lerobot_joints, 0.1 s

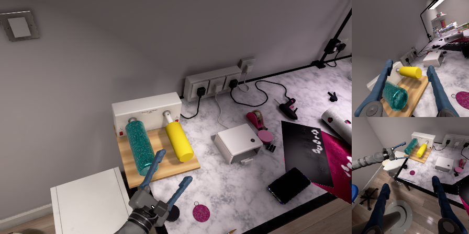R joints 69 51 -41 142 -128 98 3, 419 -90 402, 45 56 -69, 78 -62 0, 124. L joints 15 47 -31 103 -79 2 -91, 646 218 204, 85 -52 0, -42 -69 -59, 102. Camera 262 294 849, 67 -11 -74, -7 -99 8
{"right_j1.pos": 69.3, "right_j2.pos": 51.3, "right_j3.pos": -41.1, "right_j4.pos": 141.8, "right_j5.pos": -128.5, "right_j6.pos": 98.2, "right_j7.pos": 3.1, "right_grip.pos": 100, "left_j1.pos": 15.3, "left_j2.pos": 47.0, "left_j3.pos": -31.0, "left_j4.pos": 103.0, "left_j5.pos": -78.6, "left_j6.pos": 1.6, "left_j7.pos": -90.7, "left_grip.pos": 82}

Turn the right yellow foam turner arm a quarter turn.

{"right_j1.pos": 69.3, "right_j2.pos": 51.3, "right_j3.pos": -41.0, "right_j4.pos": 141.8, "right_j5.pos": -128.4, "right_j6.pos": 98.2, "right_j7.pos": 3.1, "right_grip.pos": 100, "left_j1.pos": 20.0, "left_j2.pos": 44.4, "left_j3.pos": -45.6, "left_j4.pos": 102.0, "left_j5.pos": -59.2, "left_j6.pos": -23.0, "left_j7.pos": -101.9, "left_grip.pos": 82}
